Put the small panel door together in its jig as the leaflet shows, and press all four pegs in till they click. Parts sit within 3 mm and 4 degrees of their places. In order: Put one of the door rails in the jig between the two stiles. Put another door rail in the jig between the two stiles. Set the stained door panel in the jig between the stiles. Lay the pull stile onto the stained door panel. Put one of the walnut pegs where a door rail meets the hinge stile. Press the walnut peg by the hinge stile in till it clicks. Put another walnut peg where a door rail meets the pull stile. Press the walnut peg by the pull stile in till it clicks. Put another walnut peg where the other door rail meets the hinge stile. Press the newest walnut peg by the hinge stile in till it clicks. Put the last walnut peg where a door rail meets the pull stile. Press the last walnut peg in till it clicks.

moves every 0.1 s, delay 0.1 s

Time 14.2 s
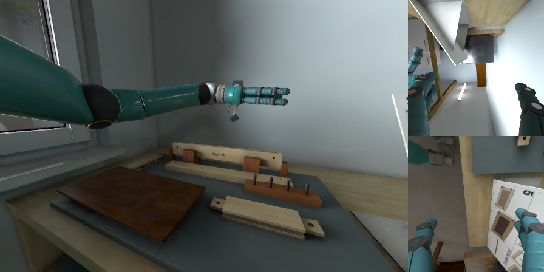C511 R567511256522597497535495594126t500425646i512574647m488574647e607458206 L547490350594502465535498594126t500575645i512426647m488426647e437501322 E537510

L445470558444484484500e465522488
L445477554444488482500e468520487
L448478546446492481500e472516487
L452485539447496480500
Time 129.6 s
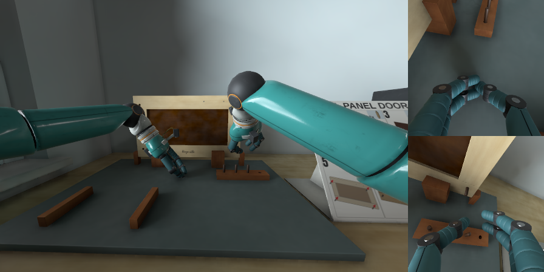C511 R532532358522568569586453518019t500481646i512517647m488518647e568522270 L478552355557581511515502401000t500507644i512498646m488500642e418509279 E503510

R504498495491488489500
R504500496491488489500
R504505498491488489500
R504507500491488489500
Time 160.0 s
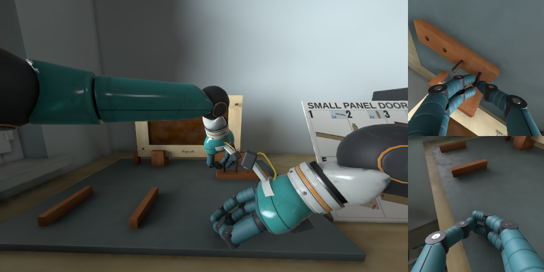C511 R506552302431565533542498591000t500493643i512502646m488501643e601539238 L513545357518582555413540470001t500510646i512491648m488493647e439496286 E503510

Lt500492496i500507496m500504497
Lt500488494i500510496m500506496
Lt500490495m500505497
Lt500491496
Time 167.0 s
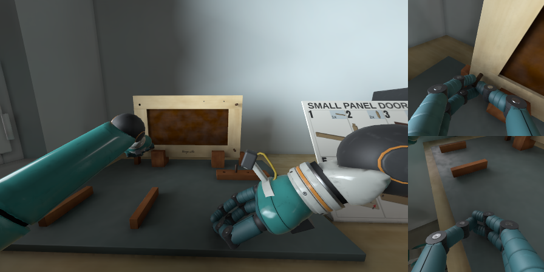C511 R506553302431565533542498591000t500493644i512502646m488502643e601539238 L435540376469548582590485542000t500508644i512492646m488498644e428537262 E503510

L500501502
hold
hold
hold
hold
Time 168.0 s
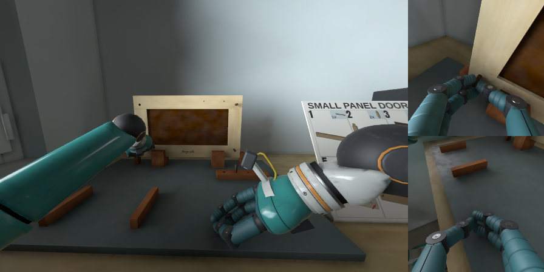C511 R506553302431565533542498591000t500493644i512502646m488502643e601539238 L435540377469548582590485542000t500508644i512492646m488498644e428537263 E503510

Lt500499500i500501500m500501500
Lt500501500i500499500m500498500
Lt500503500i500497500m500497500
Lt500504499i500496499m500495500
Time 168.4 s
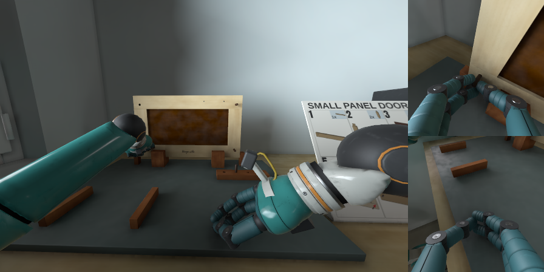C511 R506553302431565533542498591000t500493644i512502646m488502643e601539238 L435540377469548582590485542000t500509645i512490647m488498644e428537263 E503510

Lt500506500i500495499m500492501
Li500496500m500492502
Lm500493502
L500501497m500495502e496501498
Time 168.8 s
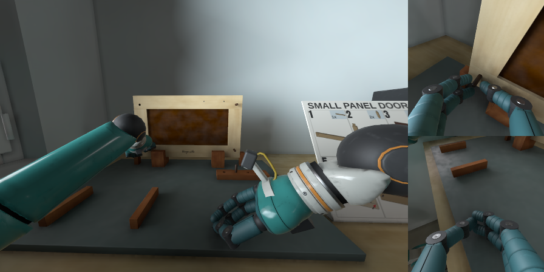C511 R506553302431565533542498591000t500493644i512502646m488502643e601539238 L435540377469548582590485542010t500515645i512486646m488490645e428537263 E503510

L500501491e494505494
L498501487m500498501e494507491
L496501487
L493500491m500499500
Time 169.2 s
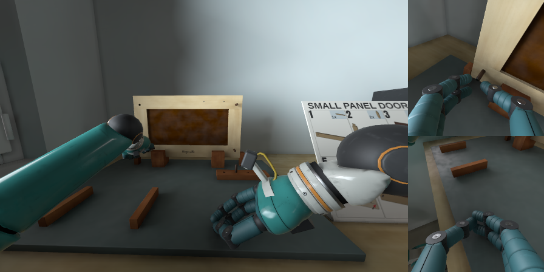C511 R506553302431565533541498591000t500493644i512502646m488502643e601539238 L434540372469548582590485542013t500516645i512485647m488486647e425540259 E503510

L490501495m500499500
L491500499
hold
hold
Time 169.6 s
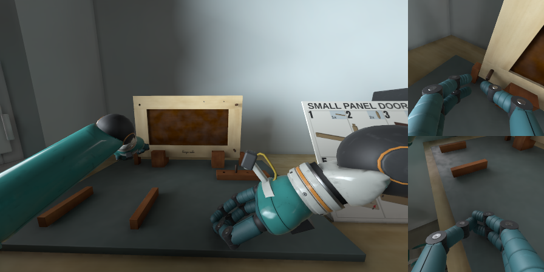C511 R506553302431565533542498591000t500493644i512502646m488502643e601539238 L431540370469548582590485542013t500516645i512485647m488485647e423540258 E503510

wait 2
L500500503
L500499505
Rm500502503 L501500506
L501501506t500501501
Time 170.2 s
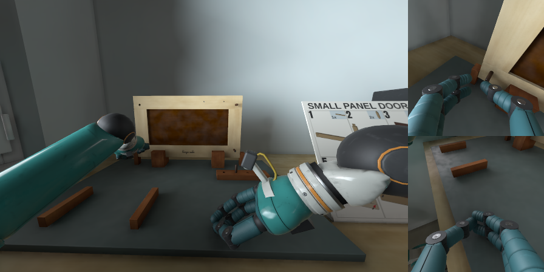C511 R506553302431565533542498591000t500493644i512502646m488502643e601539238 L431540371469548582590485542013t500516645i512485647m488485647e424540259 E503510

L501501506
L501501507
Rm500502503 L500502508t500506503
Rt500501500 L499502508
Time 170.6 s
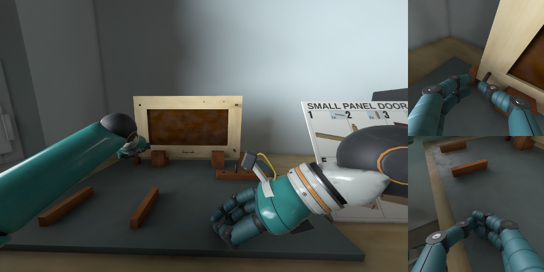C511 R506553302431565533542498591000t500493644i512502646m488502643e601539239 L432540373470548582590485542008t500510643i512485647m488485647e425539260 E503510

L499502508t500510504
L498502508t500512505
Lt500514506
Lt500516506
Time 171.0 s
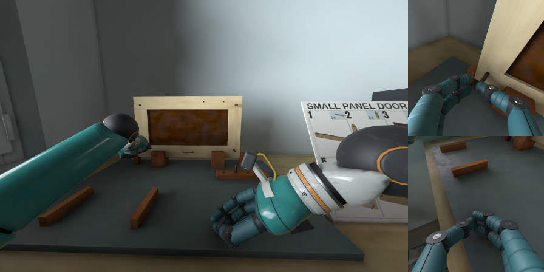C511 R506553302431565533542498591000t500494644i512502646m488502643e600539239 L433540374470548582590485542006t500509642i512485647m488485647e425539261 E503510

Lt500518507
Lt500519507
Rt500501500 L498501508t500521507
Rm500501503 L499501509t500522506
Lt500523506
L499501510t500524507
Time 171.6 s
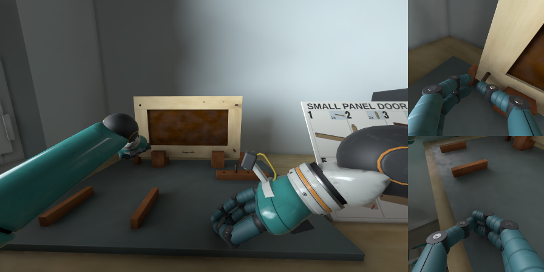C511 R506553303431565533542498591000t500494644i512502646m488502644e601539239 L432540374469548582590485542008t500510643i512485647m488485647e425539261 E503510

Lt500525507
Lt500526507
Lt500527507
Lt500528507
Lt500528507
L500501508t500529507
L500500503
L500500497t500528507
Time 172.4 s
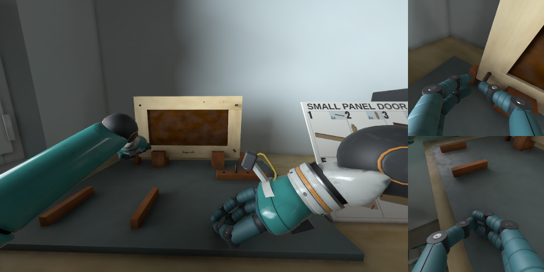C511 R506553303431565533542498591000t500494644i512502646m488502644e601539239 L432540373469548582590485542013t500515645i512485647m488485647e425539260 E503510

Rm500501502 L500500493e495505495
L506499492500503503500t500523503i500497500m500497500e493504495
L513498492499508509500t500497499
L520496493498512513500t500483496
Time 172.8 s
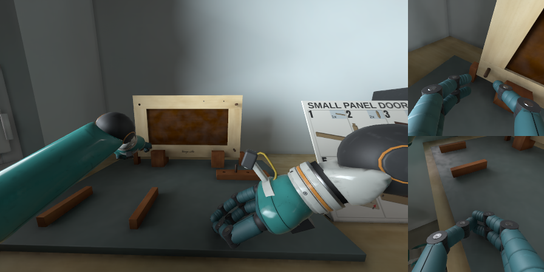C511 R506552302431565533542498591000t500494644i512502646m488501643e601539238 L435538368471546584593491537038t500539650i512483647m488484647e422541257 E503510

L522496494498513514500t500480496i500499500
L522496495498514514500
L522497495498514514500
L522496495499514514500
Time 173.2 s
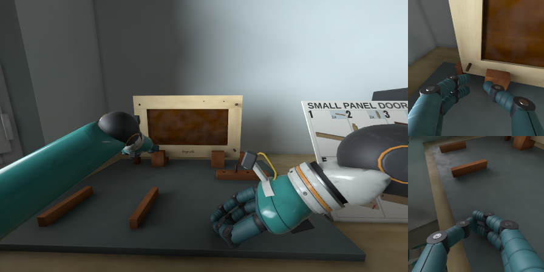C511 R506552302431565533542498591000t500494644i512502646m488501643e601539238 L443536366478544587598510520021t500520646i512482647m488482647e420541257 E503510

L522496495499514513500e490494503
L522496495498514513500
L521496495498513514500
L522496495498513514500
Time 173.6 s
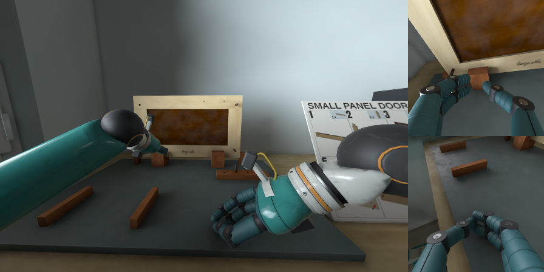C511 R506553302431565533542498591000t500494644i512502646m488501643e601539238 L454534363488542590594533497020t500519646i512482647m488482647e416538258 E503510

Rm500502503 L522496495498514514500
L522496495498514513500
L521496496499514514500e493489509
L522496496499514514500e494487510
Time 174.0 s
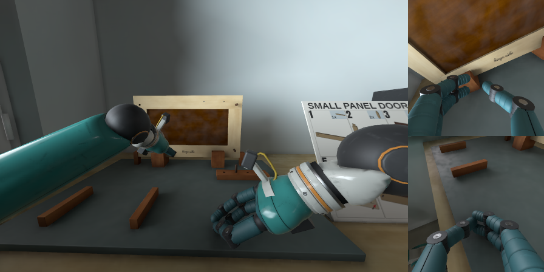C511 R506553302431565533542498591000t500494644i512502646m488501643e601539238 L463532361496543590585549480020t500519646i512482647m488482647e415535260 E503510

L522498496498514514500e496487510
L523497497498514513500e499487510
L522499497498513513500e500487511
L522499497498513514500
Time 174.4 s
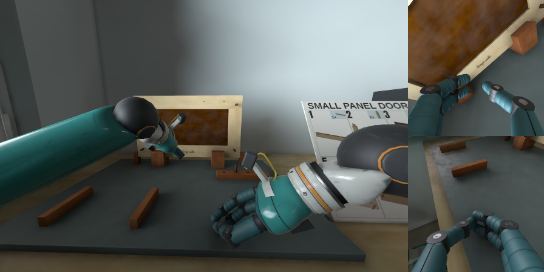C511 R506553302431565533542498591000t500494644i512502646m488501643e601539238 L474531359507545589564566461020t500519646i512482647m488482647e413528266 E503510

L523499497498514514500
L523499498499514514500
L523500499498514513500
L523501499498514513500
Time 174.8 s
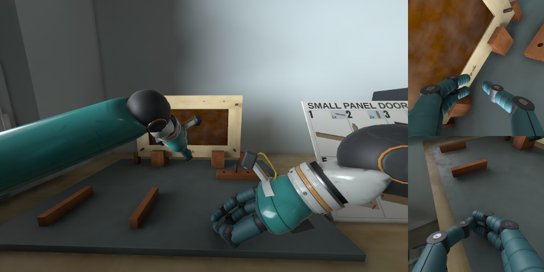C511 R506553302431565533542498591000t500494644i512502646m488501643e601539238 L484530358514550585540576449020t500519646i512482647m488482647e415522271 E503510

Rm500503503 L523501499498513514500
L523502499498513514500
L523502500498514514500
L524502500499514514500e510481512
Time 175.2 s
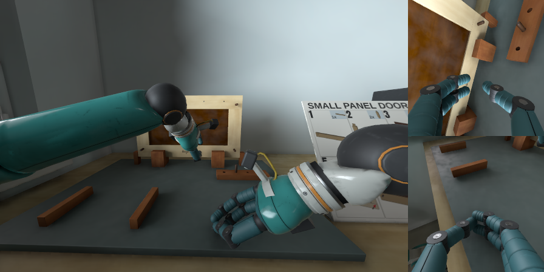C511 R506553302431565533542498591000t500494644i512502646m488501643e601539238 L495531358520556581512580441020t500519646i512482647m488482647e419516276 E503510

L523502500499514513500
L523502500498514513500
L523503500498513514500
L524503500498513514500
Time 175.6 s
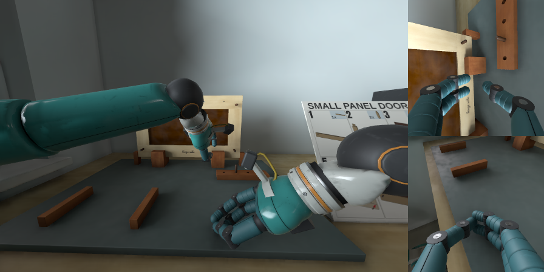C511 R506553302431565533542498591000t500494644i512502646m488501643e601539238 L505532357523562575483579441020t500519646i512482647m488482647e425508281 E503510

L524503500498514514500
Rt500500499 L523503501498514514500
L523503501498513514500
L522503500498513513500
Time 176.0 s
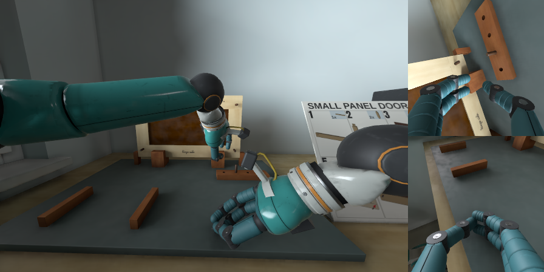C511 R506553302431565533542498591000t500493644i512502646m488501643e601539238 L515533357524569568455570445020t500519646i512482647m488482647e435502284 E503510

Rt500501500 L520502500499514513500
L515504501499514514500
L511506501498513514500
L507508501498513514500
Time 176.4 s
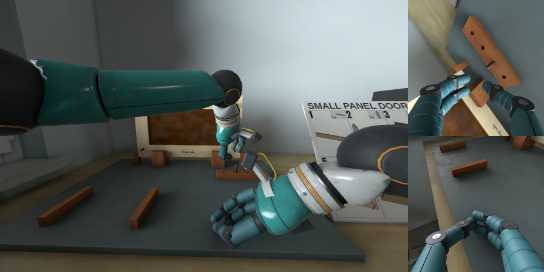C511 R506553302431565533542498591000t500493644i512502646m488501643e601539238 L522534357522575563434559453020t500519646i512482647m488482647e442497286 E503510

L504509501498514514500
L502509501499512512500
L501507501499510510500
L500505501499507507500
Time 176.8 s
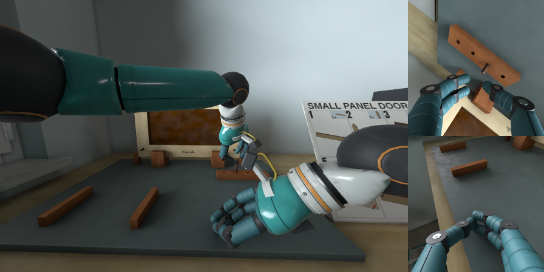C511 R506553302431565533542498591000t500493644i512502646m488501643e601539238 L523538357518581556415542468020t500519646i512482647m488482647e448493286 E503510

hold
hold
hold
L500505501
L500509501499500500500t500498500i500501500m500501500
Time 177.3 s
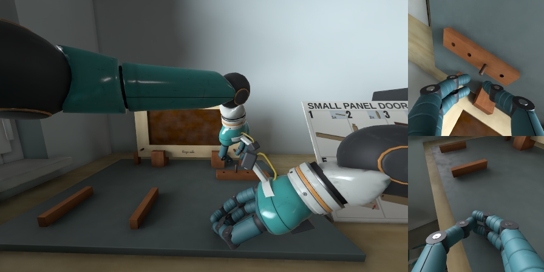C511 R506553302431565533542498591000t500493644i512502646m488501643e601539238 L523539357517581556413539470020t500519646i512482647m488482647e449493286 E503510

L500513500t500494498i500504499m500504499
L500514500t500499500i500501500m500501500
L500513501t500494498i500505499m500505499
L500509501t500501500i500500501m500500501
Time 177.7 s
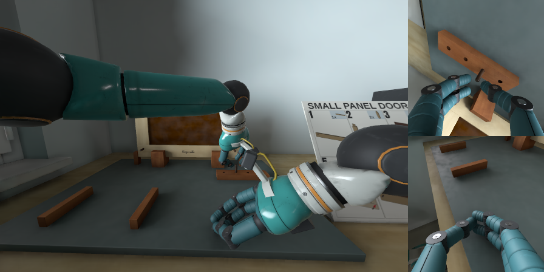C511 R506553302431565533542498591000t500493644i512502646m488501643e601539238 L523543357517582555413539470014t500516645i512485646m488484646e449495286 E503510

L500505501
Lt500502501i500498500m500499500
Lt500501501
hold
Lt500497500i500504500m500504500
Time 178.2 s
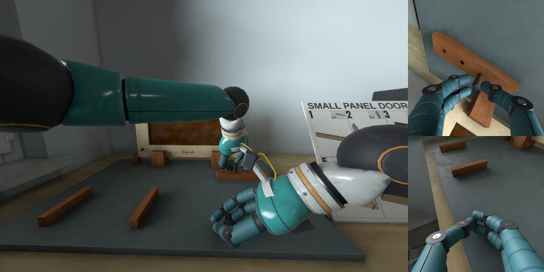C511 R506553302431565533542498591000t500493644i512502646m488501643e601539238 L523546357517582555413539470015t500517646i512484646m488485646e450496285 E503510

Lt500495500
Lt500495500i500504500m500504500
Lt500495500i500505500m500505500
Lt500495500i500505500m500505500
Lt500495500m500505500
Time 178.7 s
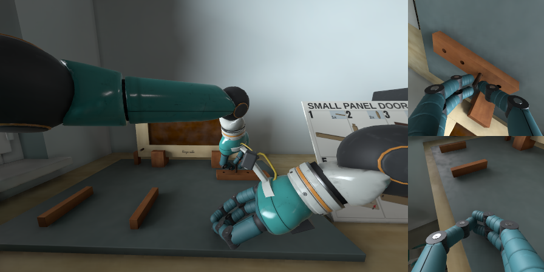C511 R506553302431565533542498591000t500493644i512502646m488501643e601539238 L523545357517582555413539470005t500511645i512489646m488489646e450496285 E503510

Lt500500499i500500499m500505500
Rm500502503 Lt500496498i500504498m500502499
Lt500492496i500508497m500504498
Lt500488495i500510496m500506496
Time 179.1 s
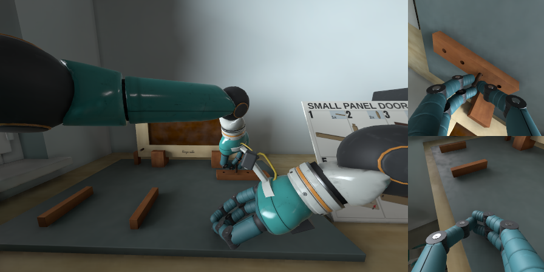C511 R506553302431565533542498591000t500493644i512502646m488501643e601539238 L523545357517582555413539470000t500509645i512490646m488495646e450496285 E503510

Lt500490495
Li500511496
hold
hold
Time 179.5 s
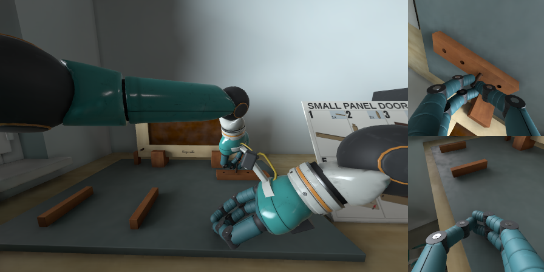C511 R506553302431565533542498591000t500493644i512502646m488501643e601539238 L523545357517582555413539470000t500507644i512490647m488498644e450496285 E503510

L501493501t500492496i500512495
L501484501500499499500e498489503
L499480501504495495500
L494482500508491491500
